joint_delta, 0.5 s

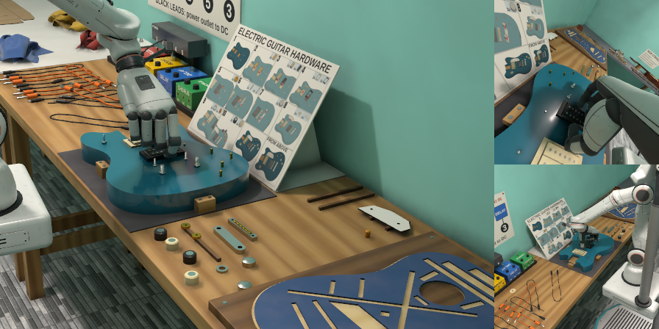R joints -17 -5 132 -65 78 102, 447 -35 852, 4 -3 -100, 10 -100 3, 27, tips 23 33 155, 24 100 157, 9 61 98, -14 57 84, -31 56 76. Torso joints 381. Base. Camera -66 -1515 1520, 40 82 -41, 90 -43 2

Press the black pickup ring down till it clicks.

R500505485501525470494t501505499i500496499m500500508r500501510l501499508 B500500500
